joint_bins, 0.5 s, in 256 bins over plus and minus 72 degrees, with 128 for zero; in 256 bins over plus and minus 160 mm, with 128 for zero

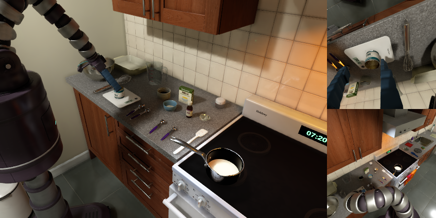R joints -46 16 -30 29 130 4 -51, 379 424 94, 41 17 -89, -36 93 1, 106. Torso joints 354. Camera 430 -802 688, 17 82 -55, 98 -21 0

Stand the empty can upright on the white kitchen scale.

112 123 142 132 127 126 112 254 128
